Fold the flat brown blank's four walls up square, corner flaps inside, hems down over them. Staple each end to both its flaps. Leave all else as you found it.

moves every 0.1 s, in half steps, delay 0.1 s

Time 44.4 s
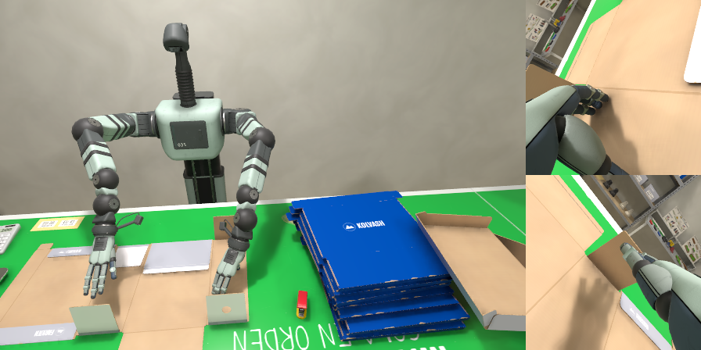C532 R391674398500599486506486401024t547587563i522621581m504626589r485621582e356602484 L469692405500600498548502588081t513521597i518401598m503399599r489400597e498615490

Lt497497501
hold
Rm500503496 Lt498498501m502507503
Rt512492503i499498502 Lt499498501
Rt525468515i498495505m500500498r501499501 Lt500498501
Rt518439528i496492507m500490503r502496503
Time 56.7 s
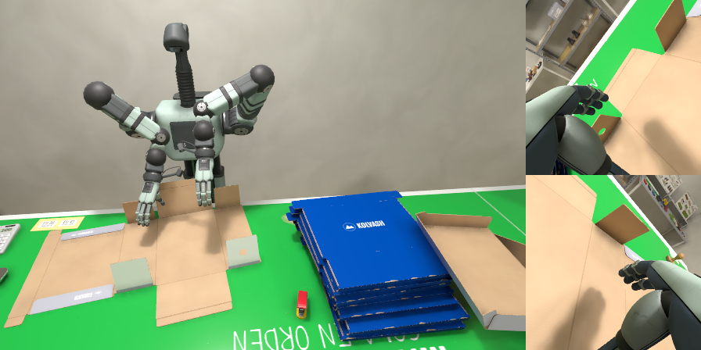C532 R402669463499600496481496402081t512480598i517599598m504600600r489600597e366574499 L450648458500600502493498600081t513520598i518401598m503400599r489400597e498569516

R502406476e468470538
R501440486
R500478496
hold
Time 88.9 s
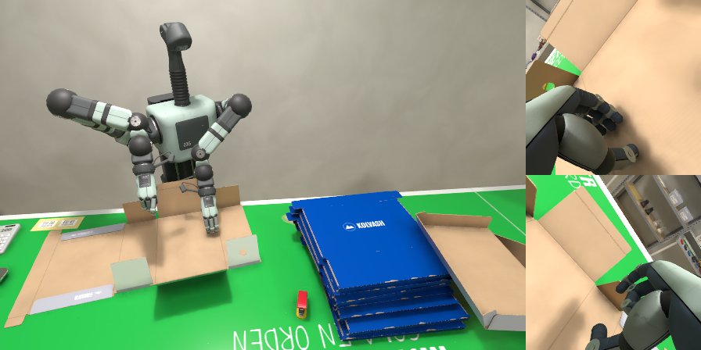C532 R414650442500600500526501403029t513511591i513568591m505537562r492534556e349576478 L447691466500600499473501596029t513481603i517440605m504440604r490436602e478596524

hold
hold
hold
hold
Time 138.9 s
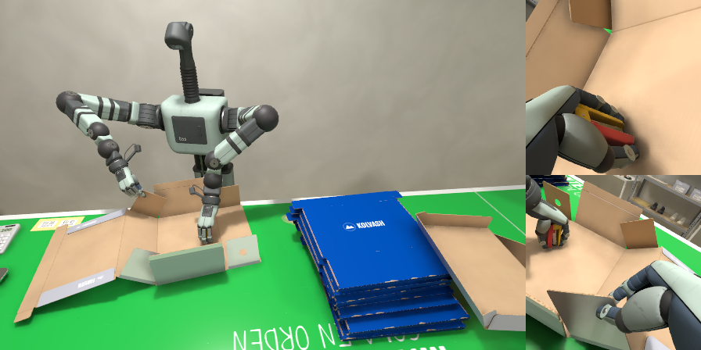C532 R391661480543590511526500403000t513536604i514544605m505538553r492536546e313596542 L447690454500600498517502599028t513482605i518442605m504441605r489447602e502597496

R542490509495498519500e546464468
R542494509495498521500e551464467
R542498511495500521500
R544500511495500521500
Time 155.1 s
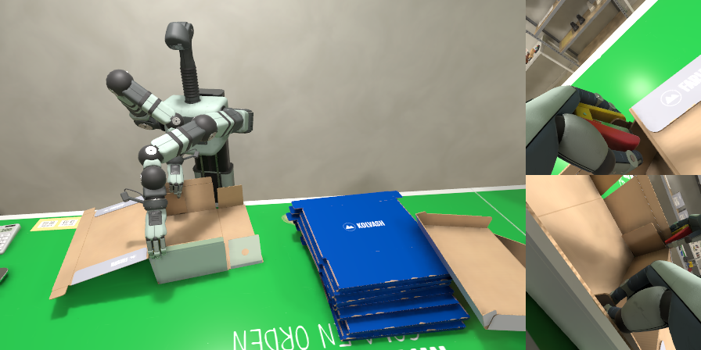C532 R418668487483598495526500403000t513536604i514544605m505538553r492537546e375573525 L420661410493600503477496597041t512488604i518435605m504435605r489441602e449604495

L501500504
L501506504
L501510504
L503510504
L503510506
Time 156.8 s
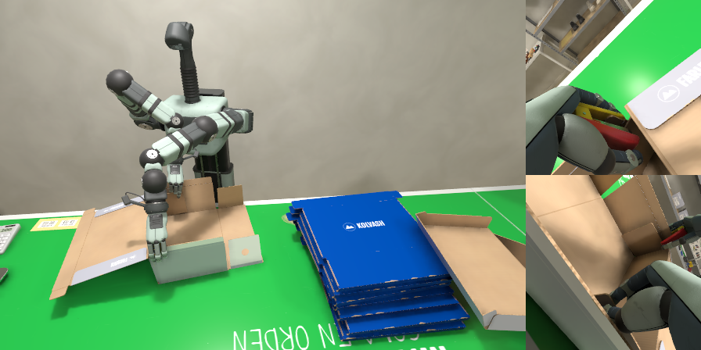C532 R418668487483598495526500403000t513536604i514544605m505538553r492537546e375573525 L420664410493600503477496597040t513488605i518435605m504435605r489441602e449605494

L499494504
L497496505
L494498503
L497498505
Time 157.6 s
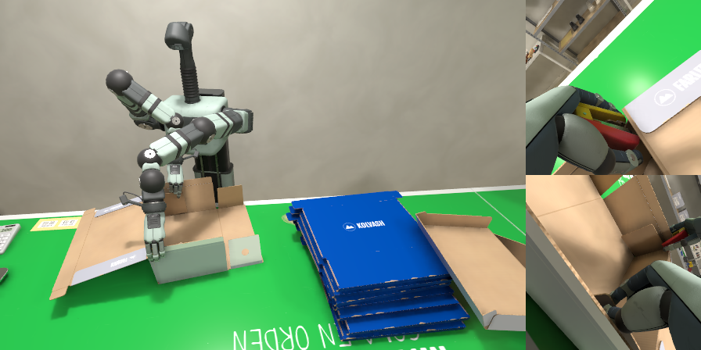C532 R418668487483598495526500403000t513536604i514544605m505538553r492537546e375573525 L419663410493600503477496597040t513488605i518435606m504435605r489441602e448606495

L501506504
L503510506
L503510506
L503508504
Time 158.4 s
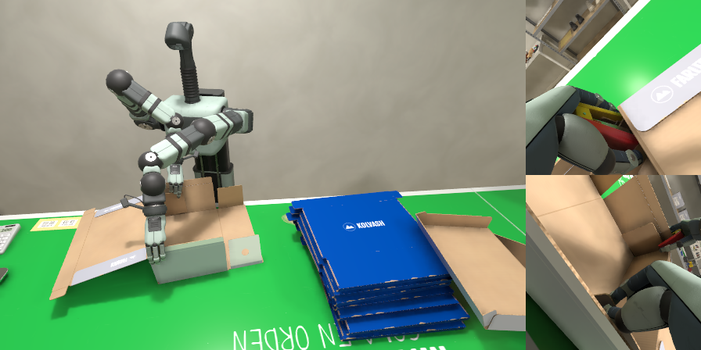C532 R418668487483598495526500403000t513536604i514544605m505538553r492537546e375573525 L419666410493600503477496597040t513488605i518435606m504435605r489441602e448607494

hold
L513500506
L524500508
L530500507498498500500
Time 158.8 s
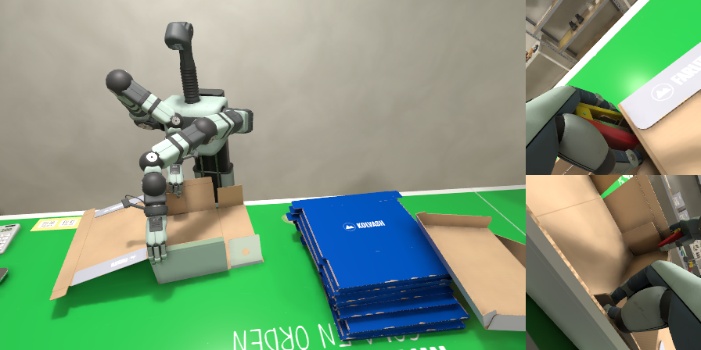C532 R418668487483598495526500403000t513536604i514544605m505538553r492537546e375573525 L421666410493600503477496597041t513488605i518435606m504435606r489441602e451605493

L528498508
R503502504 L526500508
R503504504 L526500508
R505504503 L526502510
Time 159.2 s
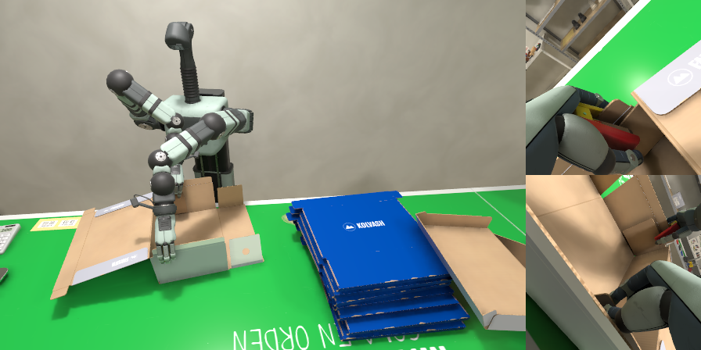C532 R418668487483598495526500403000t513536604i514544605m505538553r492537546e375573525 L426667411493600502476496597040t513488605i518435606m504435606r489441602e457602493

R505504503 L524502510
L526502508
L524502508
L513500506
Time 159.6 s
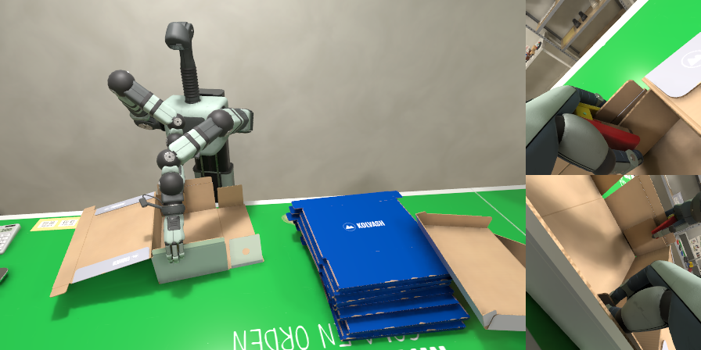C532 R419669487483598495526500403000t513536604i514544605m505538553r492537546e376573524 L432667412493600502476496597040t513488605i518435606m504435605r489441602e464599492

hold
hold
hold
L501498504
Lt499487498i499507499m500503499
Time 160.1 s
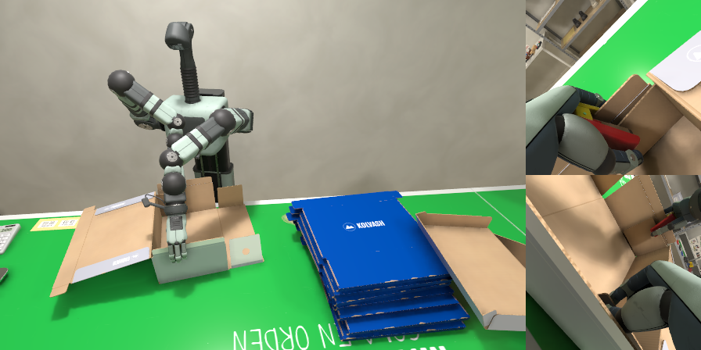C532 R419669487483598495526500403000t513536604i514544605m505538553r492537546e376573524 L433668412493600502476496597040t513488605i518435606m504435605r489441602e465598492

Lt501473493i499515497m500508498
Lt503461485i499523493m500512496
Lt504463484i500524492m500513496
Lt505463483i500527491m500515496r500501500
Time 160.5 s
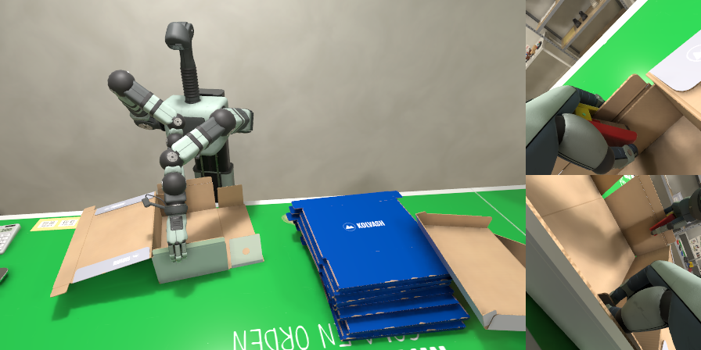C532 R419669487483598495526500403000t513536604i514544605m505538553r492537546e376573524 L433668412493600502476497597030t512480604i517438605m503437605r489441602e466598492

Lr500503500
hold
Lt504463482
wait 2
L499496504
L497496505
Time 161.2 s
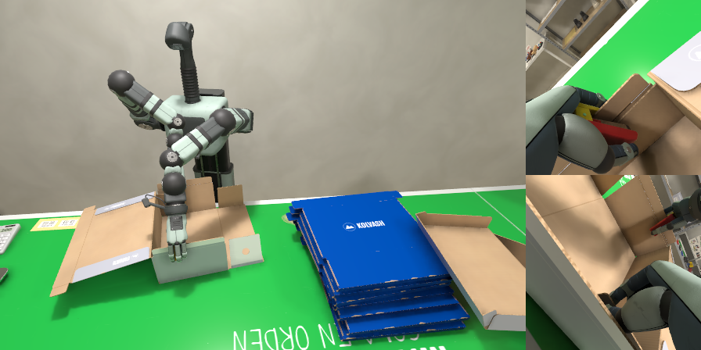C532 R419669487483598495526500403000t513536604i514544605m505538553r492537546e376573524 L433668412493600501476497597029t513480604i520439605m503438605r489443602e466598492

L497496505
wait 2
Rt502520490i504481490
Rt500507497i501493497
Rt500499500i500501500
hold
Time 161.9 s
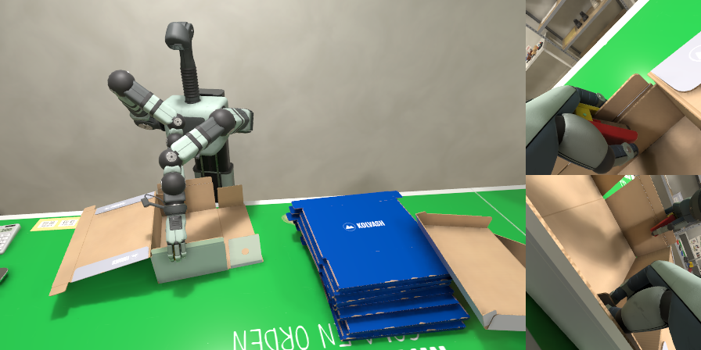C532 R419669487483598495526500403000t513535604i514545605m505538553r492537546e376573524 L432667412493600501476497597029t513480604i520439605m503438605r489443602e465598492

Rt500499500
Ri500500499
Rt500497500i500502500
Rt500492500i499507500m500499502r500499502
Rt500488500i499511500m500500504r500499504 L501496504
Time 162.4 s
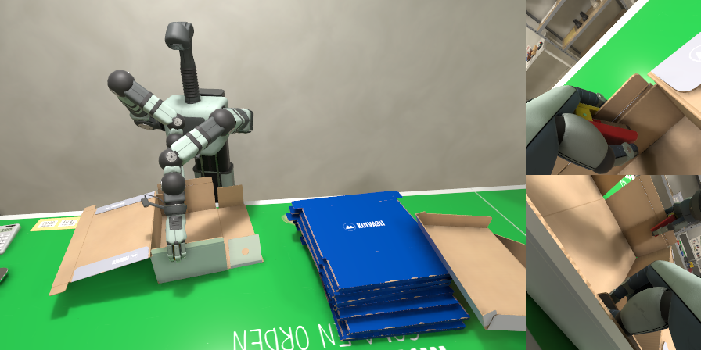C532 R419669487483598495526500403000t513530604i514548605m505538553r492536547e376573524 L432667412493600501476497597029t513480604i520439605m503438605r489443602e465598492

Ri499510500m500499507r500499504 Li497526490r501507498
Rr500499505
Rm500501503r500499504
R500494502m500500502r500499504 Lt506462481r500505499
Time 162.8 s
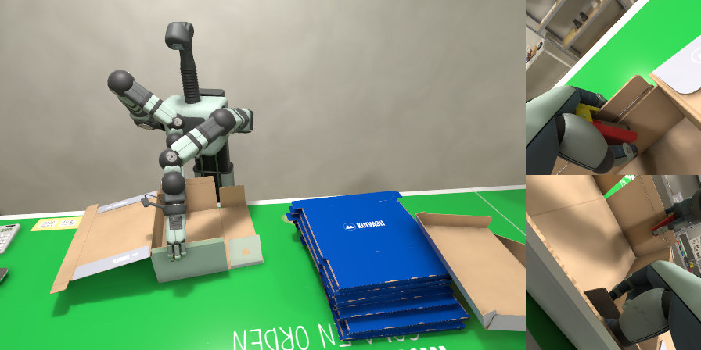C532 R419669487483598495526500403014t513521604i513558605m506537560r492535553e376573524 L432667412493600501476497597029t513480604i520440605m503439605r490445602e465598492

R501466504m500500502
R499434504m500499502 Lr500503499
R499420504 Lm501513496r501501499
R499424504
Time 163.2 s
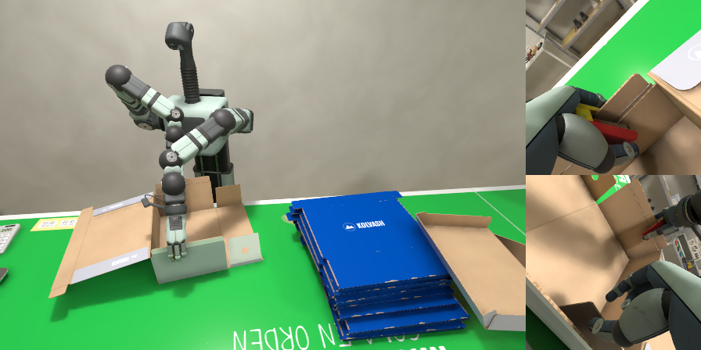C532 R419659487483598495526500403014t513521604i513559605m506536562r492534555e373569528 L432667412493600501476497597029t514480604i520440605m503439605r489445602e465598492

R498454502 Lt504462481r500503499
R500484502 Lr500505499
hold
hold
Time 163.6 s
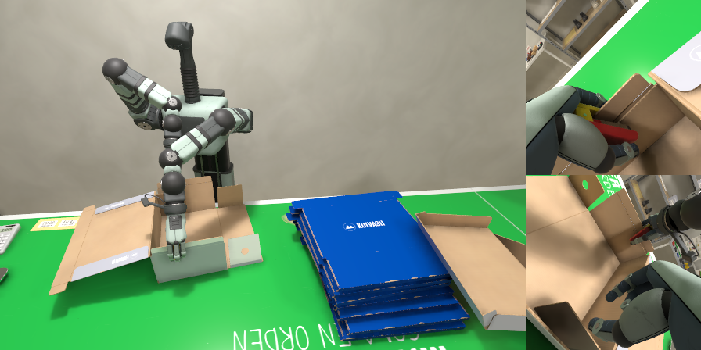C532 R419651487483598495526500403014t513521604i513559605m506536562r492534555e370565534 L432667412493600501476497597029t514480604i520440605m505439605r490445602e465598492

Li497526490r500503499
hold
R497500505
R497500507
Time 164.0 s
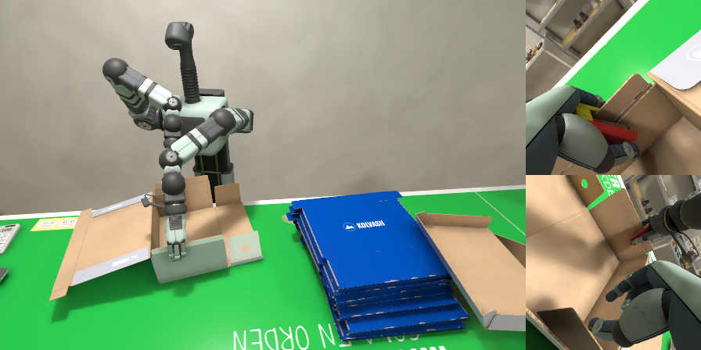C532 R419651487483598495526500403014t513521604i513559605m506536562r492534555e370565534 L432667412493600501476497597029t514480604i517439605m504439605r490446602e465598492

hold
R499498504
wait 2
Rm500500501
Rt514506500i500507501m500498505r500499502
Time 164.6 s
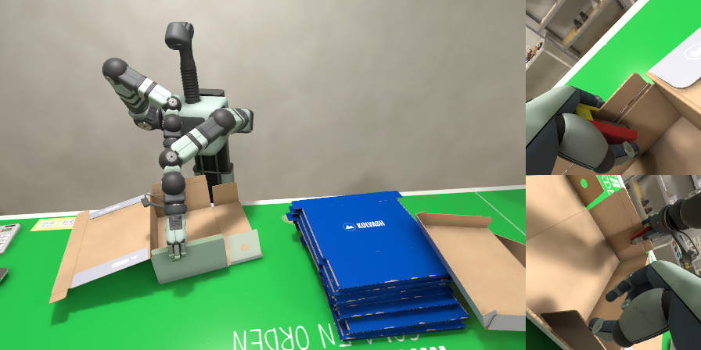C532 R419651488483598495526500403014t513521604i513559605m506536562r492534555e370565534 L432667412493600501476497597028t514480604i516439605m504439605r490446601e465598492

Rt535522492i501532497m498511529r499500516 Lt503462481i500526491r501501500
Rt542539479i504550486m496550542r497525542
Rt528549467i508547479m498587520r494569537
Rt501547465i507529481m500576497r494584509
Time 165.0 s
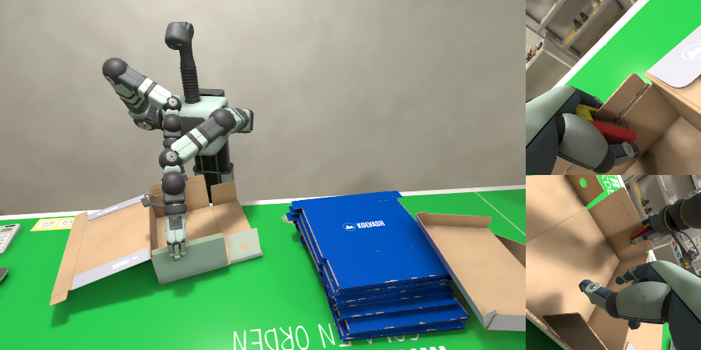C532 R419651488483598495526500403021t554547593i515599599m502563603r490543588e370565534 L432667412493600501476497597028t513480604i513439605m504439605r490446602e465598492

Rt489531476i506513488m502542483r496563484
Rt494513488i503504497m501511492r499527482
Rt496503499i501485511m500493505r500505495 Lt502462482r499500500
Rt500491509i498440513m500455516r502476515
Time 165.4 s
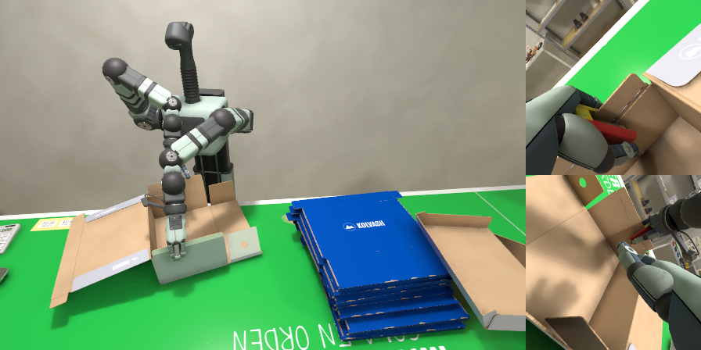C532 R419651488483598495526500403024t551585563i522618584m503623591r485620584e370565534 L432667412493600501476497597028t513480604i513439605m503439605r490446602e465598492

Rt493481517i496420484m501419494r505430511
Rt483474519i496440457m501425459r506416476
Rt482481512i498476458m498458449r504441452
Rt486488506m500491467
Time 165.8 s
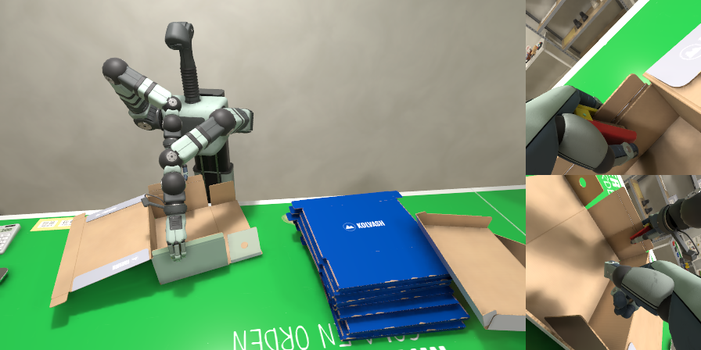C532 R419651488483598495526500403000t539564582i518535565m503536575r491538581e370565534 L432667412493600501476497597028t513480604i513439605m503439605r489446602e465598492

Rm501500489
Rt498496501m500500496r500500494
R501500494498500498500r500501496
R506508465488498490500m500500499 Lt501462481i504527490
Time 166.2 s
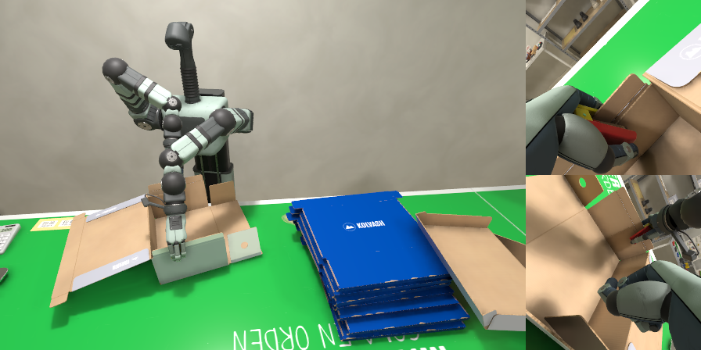C532 R419651487483598495526499403000t529556585i517535554m504534554r491531552e370565534 L432667412493600501476497597028t513480604i513439605m503439605r489446602e465598492

R512516433479496481500
R511518419476496476500t499500500e474544452
R511518417476496476500e470550450 Li497524491m499513496r500503499
R511518419474496476500e472554454 Lt507462482i496521492r501508498
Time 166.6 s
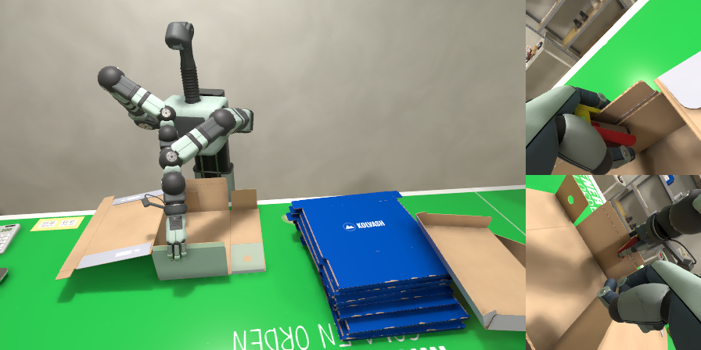C532 R422655472498598481527482406000t529555586i517535554m504534553r491531550e367570527 L432667412493600501476497597028t506481604i521443605m505439605r489442603e465598492

R514516423474494476500e473556456 Lt511461483r501509497
R516516422474494476500e473560456 Lt512461482
R513518419474496476500e477566457
R513520419474496476500 Lr500505499
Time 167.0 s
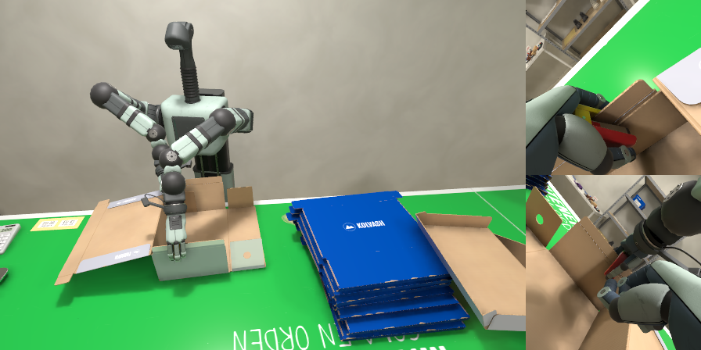C532 R426659451518590461525458413000t529555586i517535554m504534553r491531550e360585516 L432667412493600501476497597029t509481604i520441605m504439605r490444602e466598492

R513520419474494476500
R514518421474494476500
R515524427474496478500 Lt509460481i497522492
R518546446
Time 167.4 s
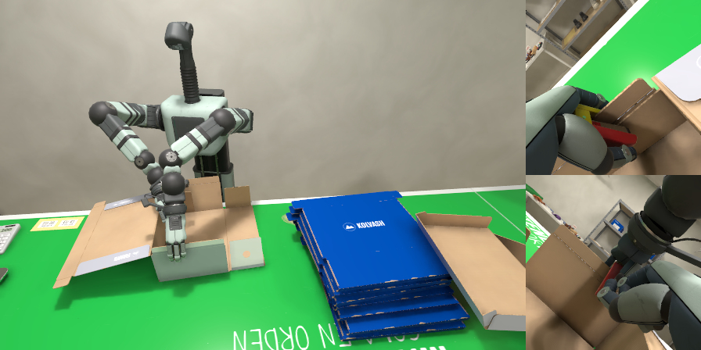C532 R429663435533579448520441422000t529555586i517535554m504534553r491531550e360596510 L432667412493600501476497597029t510481604i519441605m504439605r489444602e466598492

R520560462493498495500
R518540463498498498500
R512512464 Li500525491r500499500
R505498479
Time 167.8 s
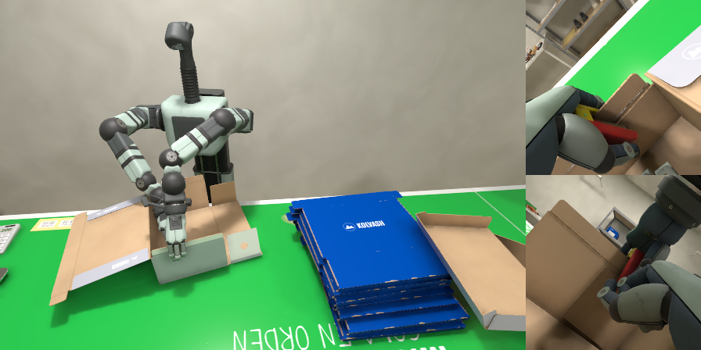C532 R433672424536575445519437425000t529555586i517535554m504534553r491531550e367609505 L432667412493600501476497597029t514481604i516440605m503440605r489447601e466597492

hold
Lt504461481i502525491m501511496r500503499
hold
R500498502
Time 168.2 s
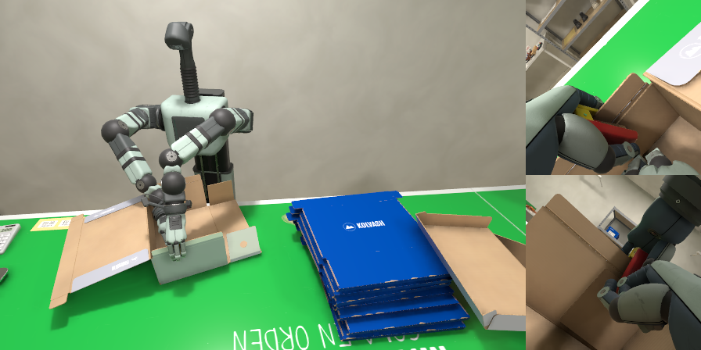C532 R434672422536575445519437425000t529555586i517535554m504534553r491531550e368611505 L432667412493600501476497597029t514481604i515440605m503440605r489447601e466597492

Lt503461481r501500500
hold
R500498498
R501500494
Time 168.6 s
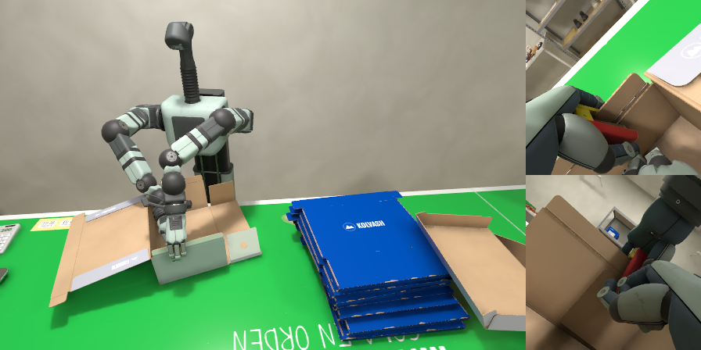C532 R434672422536575445519437425000t529555586i517535554m504534553r491531550e368611505 L432667412493600501476497597028t514481604i516440605m504440605r490447601e466598492

R503500491 Lt502461481r500502500
R503498491
R502496489m500501502
R502496489m500501502 Lm500512496r500501500
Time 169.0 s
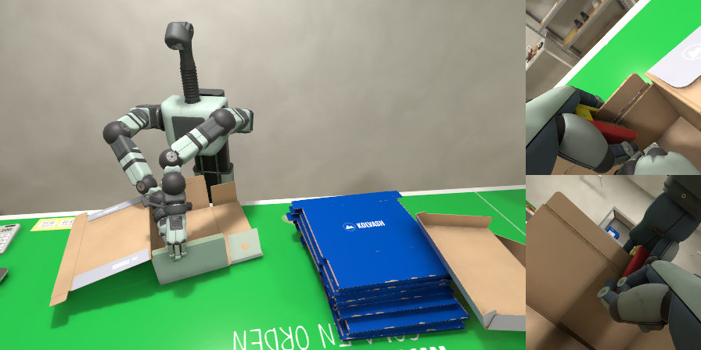C532 R434673420536575445519436425000t529555586i517535554m504533552r491531550e369612505 L433667412493600501476497597028t513479604i516439605m504439605r490446602e465598492

R502496488m500501502 Lt503463482i501526490
R502496488m500502503
R502494486m500502504
R504494485m500502505 Lt503466482m500514495r500505498
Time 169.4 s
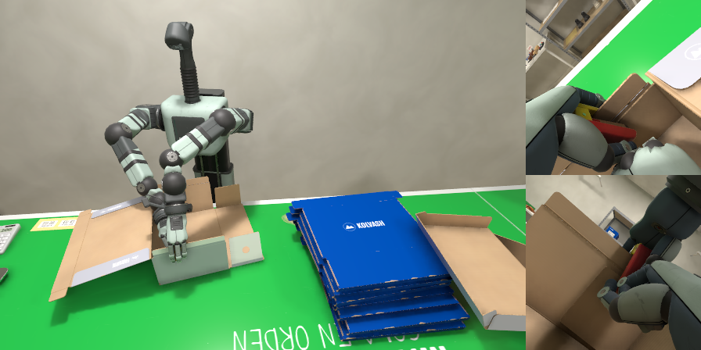C532 R435673418536575445518436425000t529555586i517535554m504533551r491531550e370614504 L433667411493600501476498597024t513475604i519439605m504439605r490445602e466598492

R504494485m500502506
R503496483i500501500m500503506 Lt505467482i497524492m500513496r500503499
R501496482 Lr500505499
R501496480i501501500
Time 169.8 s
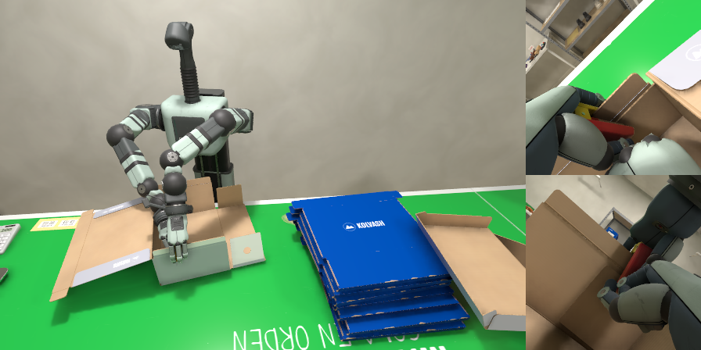C532 R436673416536575444518435426000t529555586i517535553m504532551r491531550e372615504 L434667410493600500475498597024t513473603i518437605m503437605r490443602e465598492

R503496479m500504507
R502496477
R499498504500500500500m500505507 L499498504500500500500
R495496507502500500500m500505508
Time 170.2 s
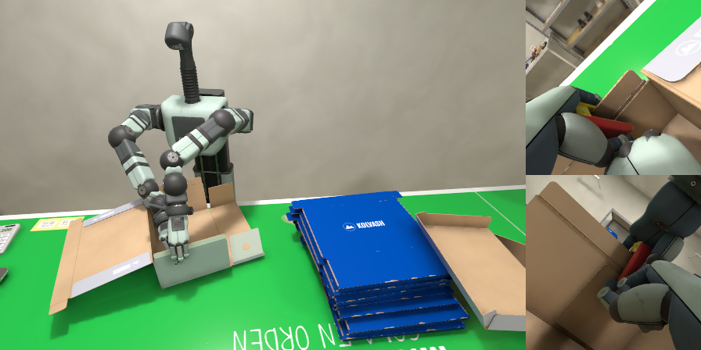C532 R436673415536574443518434427000t529555586i517535553m504532551r491531550e373616504 L435666410494600500474498597024t515472603i517435605m503436605r489444602e465598492

Lm501513496r500501499
Rm500503504 Lr500498500
Rm500501502 Li500525492r500500499
Ri499499500m500501501 Lr501505499
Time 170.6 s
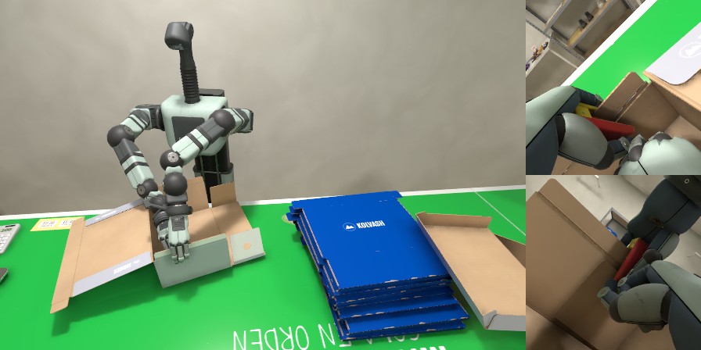C532 R435673416536574443518435426000t529555586i518536553m505536557r491531550e372616504 L435666409494600499474499597024t514474604i517437605m503438605r489444602e465598492

R502494502502498502500
R496492523m500500499
R490492550502500500500 Lr500502499
R486492567m500499499 Lt505466481m501511497r499500500
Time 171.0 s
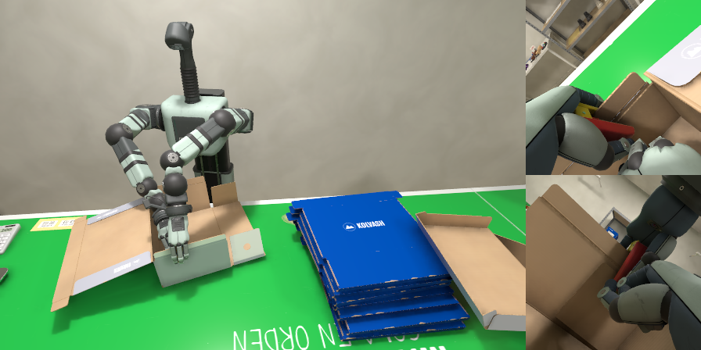C532 R435673419536575444518436425000t529555586i517535553m505536557r491531550e371614504 L435667410494600500475499597024t514475604i517438605m503438605r490446602e465598492

R483494568m500498498
R489496546m500498498 Lt504466480i500524493r500502500
R497498519m500499498
Lr501500500
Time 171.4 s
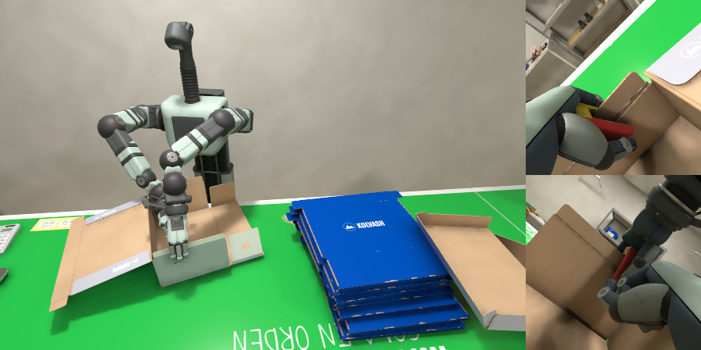C532 R432672430536575445518436425000t529555586i517535553m505534555r491531550e365607506 L434666410494600499475499597024t515475604i517438605m503438605r489445602e465598492

Lr500498500
hold
L501496506r500504499
Lr500506498
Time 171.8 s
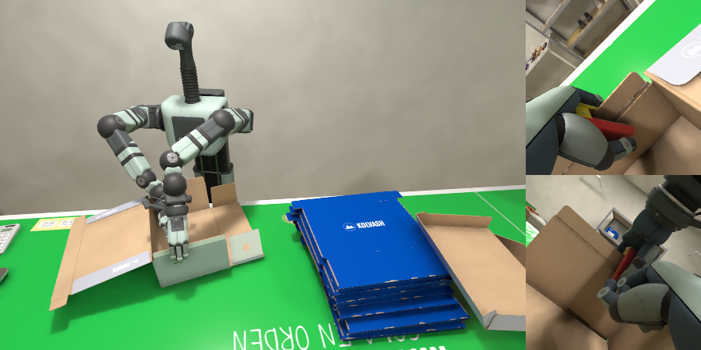C532 R432672430536575445518436425000t529555586i517535553m505534554r491531550e365607506 L434667410494600499475499597024t514475604i518438605m503438605r489444602e465598492

R498498502 Lt502481492i500513497m500506498r500502499
Lt500499500i500500501m500500501r500498500
Lt499500500i500499500m500499500r500497501
hold
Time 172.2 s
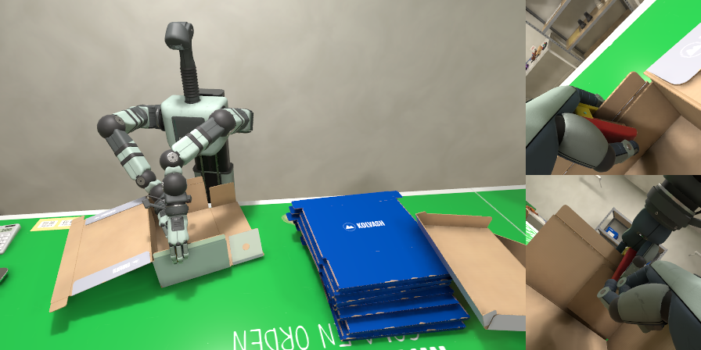C532 R432672430536575445518436425000t529555586i517535553m505534554r491531550e365607506 L434667410494600499475499597032t515480605i518436606m503436606r489444602e465598492

Lt500496499i500501499m500500499r500498500
Lt500497499i500501500r500498500
Lt500500499i500497500m500497500r500495500
Lt499504500m500496500r500494500
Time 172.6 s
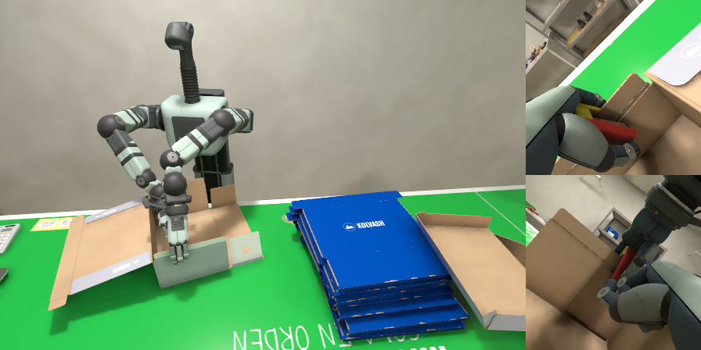C532 R432672430536575445518436425000t529555586i517535553m505534554r491531550e365607506 L434666410493600500475498597034t514481604i518434606m503434605r489441602e465598492

Lt499503499m500497499r500496500
Lt499500500m500501500r500499500
Lt499497500m500502500
hold
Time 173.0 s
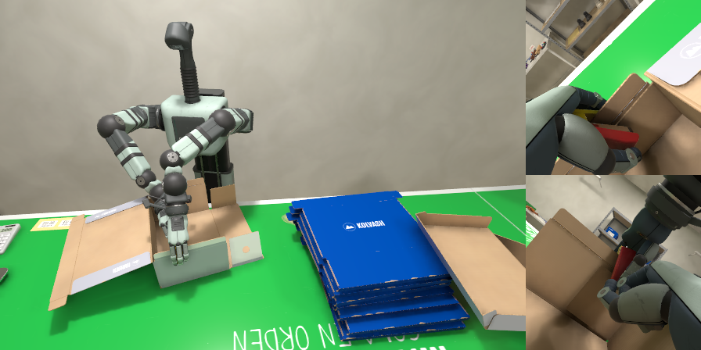C532 R432672430536575445518436425000t529555586i517535553m505534554r491531550e365607506 L434667410493600500475498597042t513485604i518431606m503431605r489437602e465598492

Lt500497500
Li500502500
hold
hold
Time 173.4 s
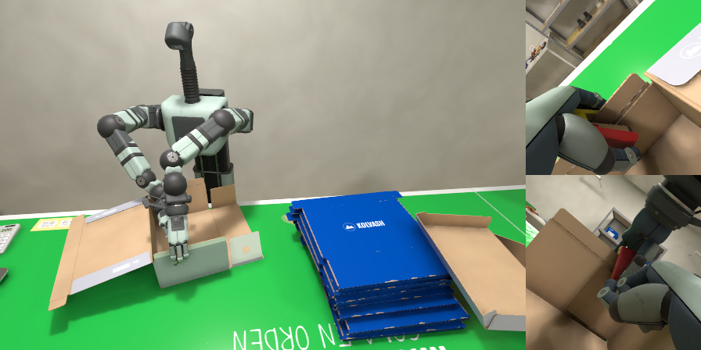C532 R432672430536575445518436425000t529555586i517535553m505534554r491531550e365607506 L434667410493600500475498597041t513484604i518431606m503432605r489437602e465598492

hold
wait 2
R483458507 L501484504
R468416513 L501470504
R460398517 L499462504
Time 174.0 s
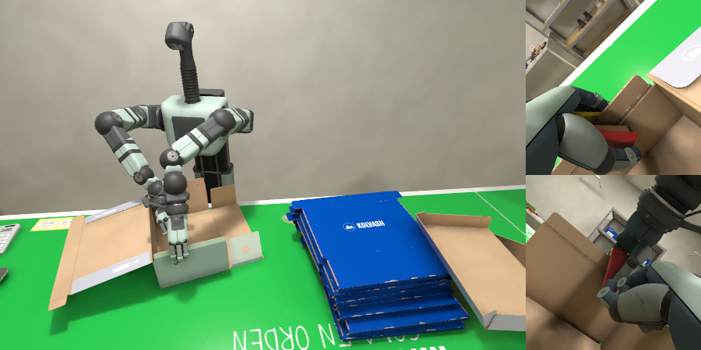C532 R429666430536575445518436425000t529555586i517535553m505534554r491531550e364604507 L435665410493600500475498597041t513484604i518431606m503432605r489437602e465598492

R462408516e456444531 L499458506
R478444512e473472519 L501440504
R492482503 L501426504
L502450502
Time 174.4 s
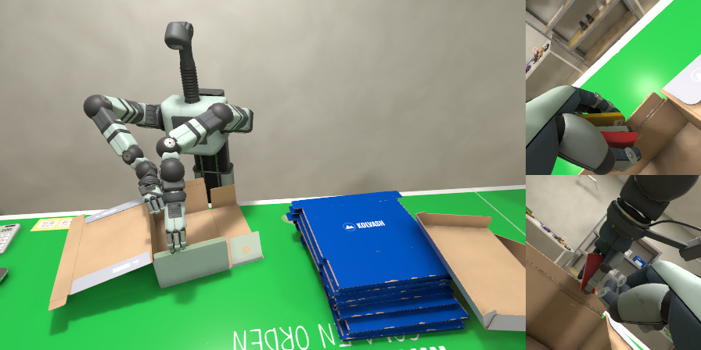C532 R423651433536575445518436425000t529555586i517535553m505534554r491531550e355591513 L434653410494600500474499597041t513484604i518431606m503432605r489437602e464594494

R502500502 L503484504
L501498504
hold
Lt501495500m500502500
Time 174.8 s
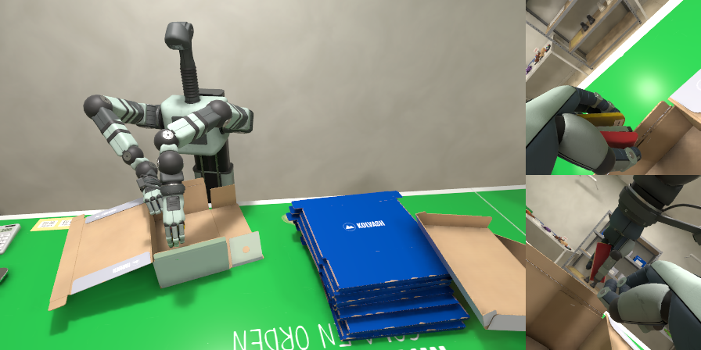C532 R423651433536575445518436425000t529555586i517535553m505534554r491531550e355591514 L434649410494600500474498597041t513484604i518431606m503432605r489437602e463591495

Lt501491499i500504499m500503499
Lt502489498i500506499m500504499
Lm500504499
Li500505500m500504500r500502500
